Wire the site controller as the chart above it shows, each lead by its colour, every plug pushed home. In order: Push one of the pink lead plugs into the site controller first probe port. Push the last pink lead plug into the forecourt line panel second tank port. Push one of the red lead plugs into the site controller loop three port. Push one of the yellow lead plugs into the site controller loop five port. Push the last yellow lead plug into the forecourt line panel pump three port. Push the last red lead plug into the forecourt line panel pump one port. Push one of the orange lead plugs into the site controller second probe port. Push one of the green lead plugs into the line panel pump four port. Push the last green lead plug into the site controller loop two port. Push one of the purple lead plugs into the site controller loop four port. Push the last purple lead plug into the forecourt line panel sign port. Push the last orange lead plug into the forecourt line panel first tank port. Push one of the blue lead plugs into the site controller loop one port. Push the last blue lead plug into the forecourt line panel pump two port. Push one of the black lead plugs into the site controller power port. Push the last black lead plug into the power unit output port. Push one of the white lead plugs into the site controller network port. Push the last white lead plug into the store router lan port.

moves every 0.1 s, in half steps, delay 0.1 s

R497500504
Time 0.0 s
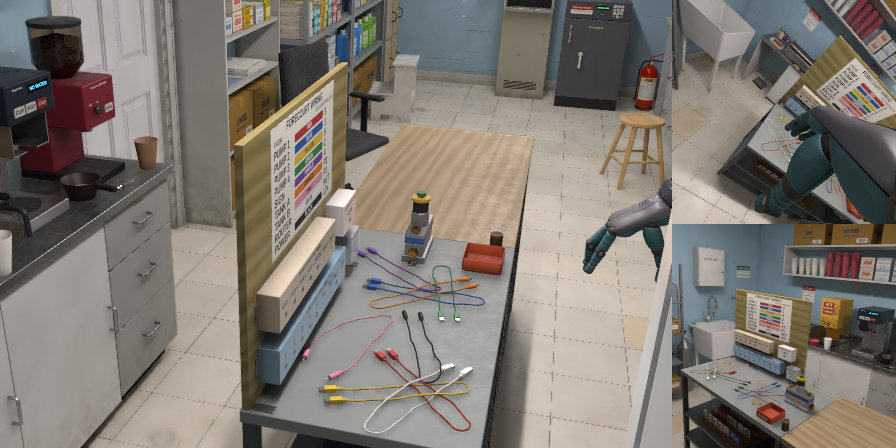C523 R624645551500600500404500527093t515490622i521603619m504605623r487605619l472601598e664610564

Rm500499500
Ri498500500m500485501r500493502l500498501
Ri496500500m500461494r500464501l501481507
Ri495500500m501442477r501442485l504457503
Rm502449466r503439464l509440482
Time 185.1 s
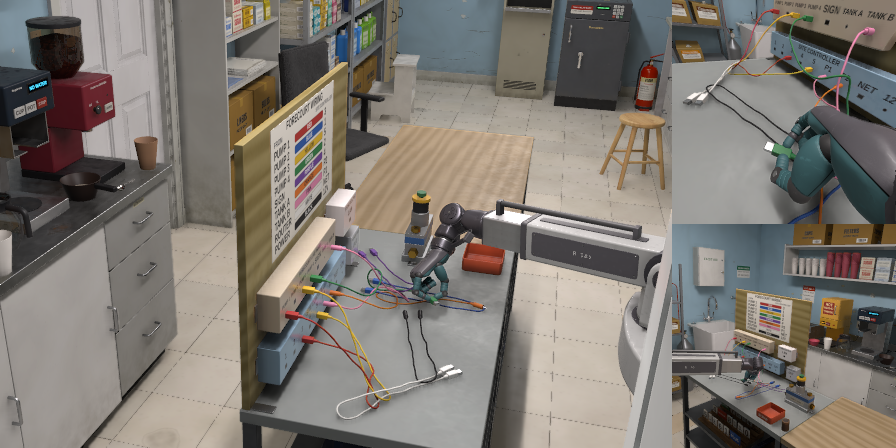C523 R567742698518588457406503466000t517536604i519559604m507533570r492529565l484531556e602696715

R511444431
R509438426500502500500t502510494i502489493
R502438433498512500500t502511493i502487492
R491444447498522500500t502513491i502486490
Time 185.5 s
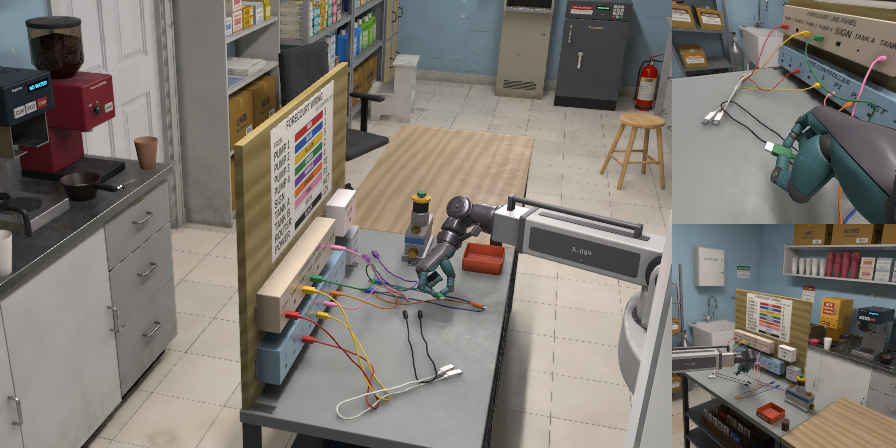C523 R569730683517589457405503468000t518536604i520559604m507533570r492529565l484531556e607685701

R469448465498530500500t502515490i502484489
R447452481498536502500t502517489i502483488
R438452483498538502500t502518488i503483487
R437452477498538502500
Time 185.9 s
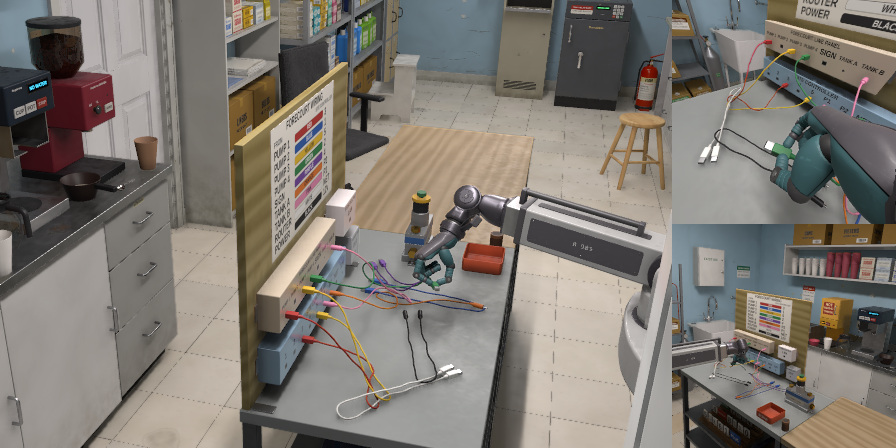C523 R561718675507588453400503491000t518536604i519559604m507533570r492529565l484531556e606676691

R439452469498538502500
R440452463498538502500
R442456455498538502500
R444460445498538502500
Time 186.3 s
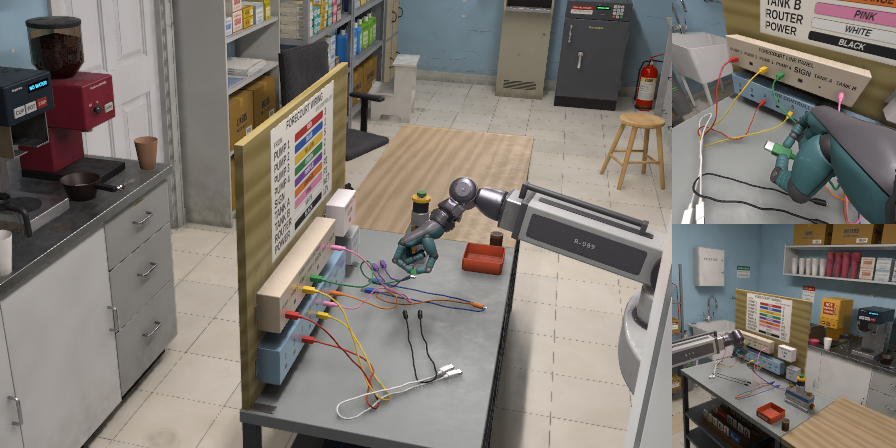C523 R547707668493587452402503520000t518536604i519559603m507533570r492529565l484531556e600668678

R450468438500538502500
R454474437500538502500
R462480437498538502500
R470484439498538502500
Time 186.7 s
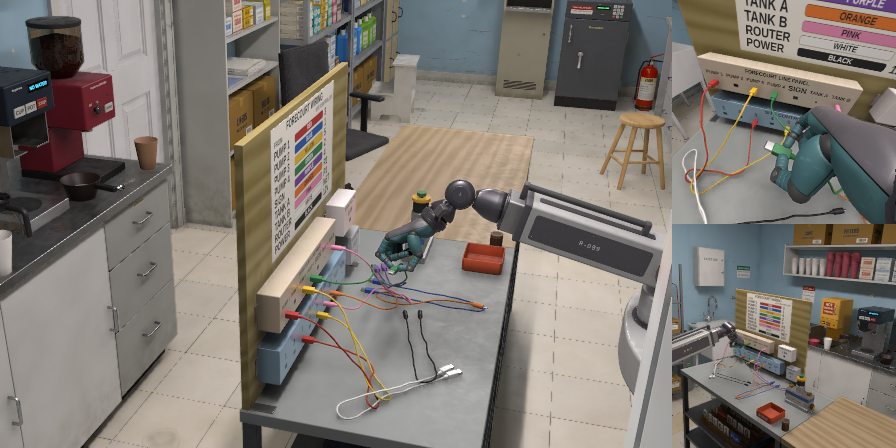C523 R536700654479587456412503547000t518536604i519559603m507533570r492529565l484531556e596663659

R479488443500538502500
R486492448500536502500
R493494454498538502500
R498496459498538502500
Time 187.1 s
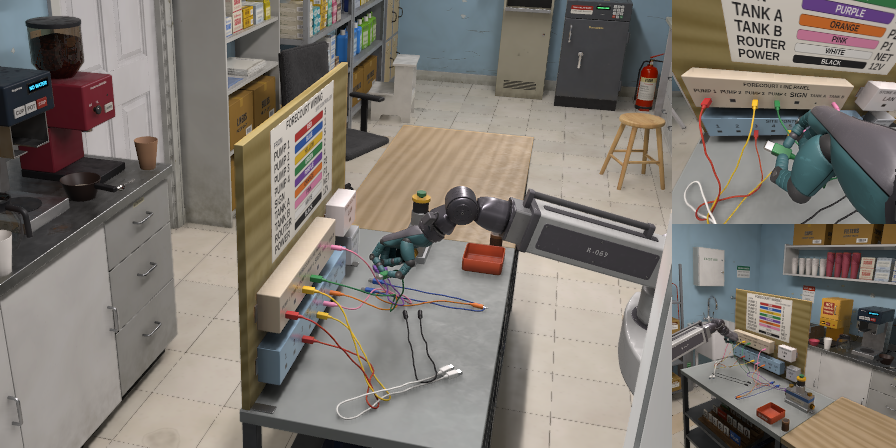C523 R532698642466587463429502570000t518536604i519559603m507533570r492529565l484531556e595662641

R498496463500538502500
R491496467500536502500
R470498467498536502500
R448504465498538502500
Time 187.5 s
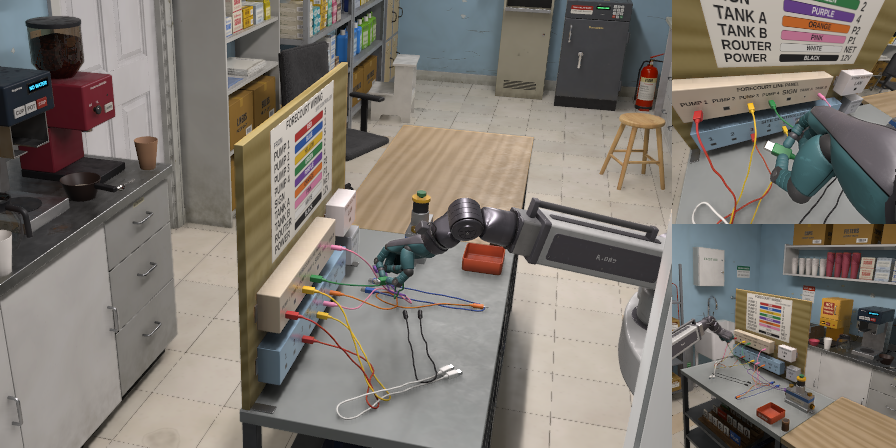C523 R530697633456586474451501587000t518536604i519559603m507533570r492529565l484531556e590661626

R440510463500538500500
R442516463500538500500
R448530465500536502500
R454540468500536502500
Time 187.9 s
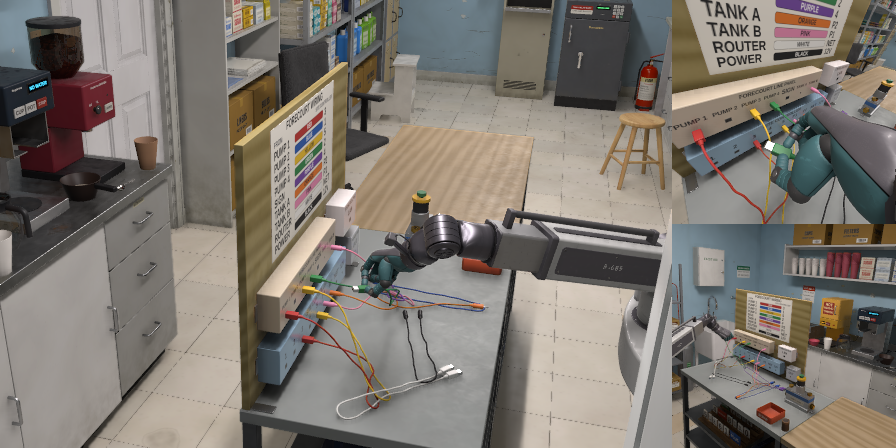C523 R517700625449585488479502598000t518536604i519559603m507533570r492529565l484531556e573664610

R456548474500538502500
R457552483500538502500t502514491i503486491r500500497
R455552492500536500500t501512492i502488493l500499500
R452552504500536500500t501508495i501492496
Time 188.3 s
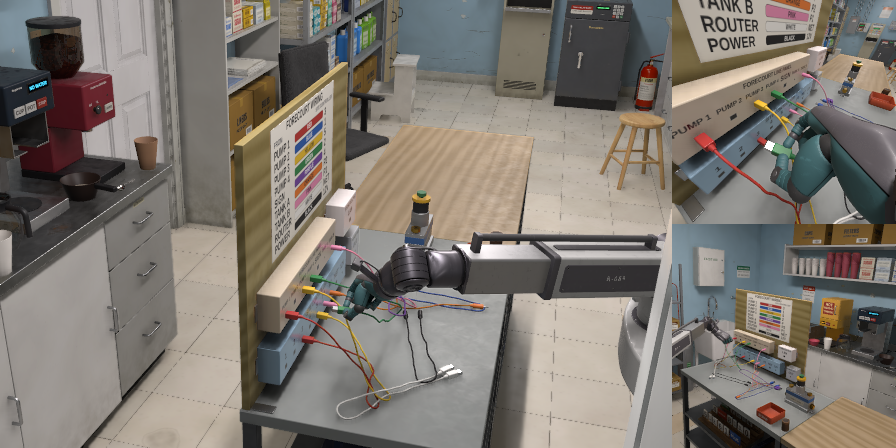C523 R507711620447585503507501600000t518536604i519559603m507533570r492528565l483531556e556674598

R450560512500530500500
R452572514500522500500l501500501
R459582518498512500500t501509495i502490494
R465584519498504500500
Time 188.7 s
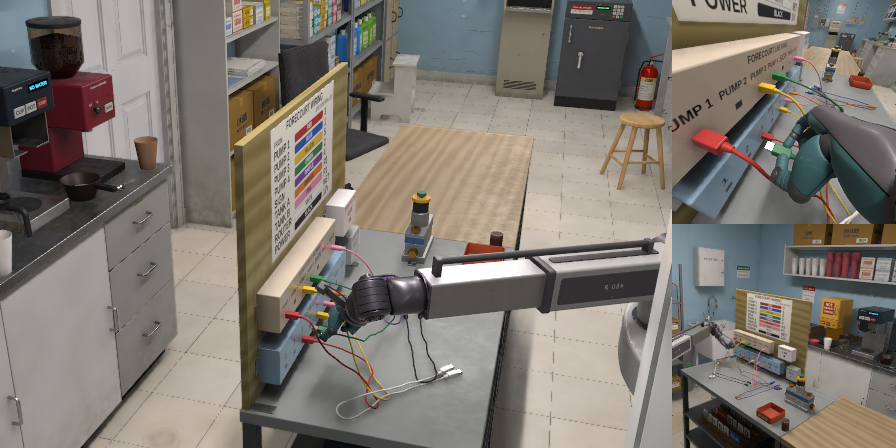C523 R497725623448584514528501596000t518536604i519559604m507533570r492528564l483530556e540687597

R476568517t501510494i502489493
R485548513t502512493i503487492
R494526509t501511494i502488493
R497510505t501509495i502490495
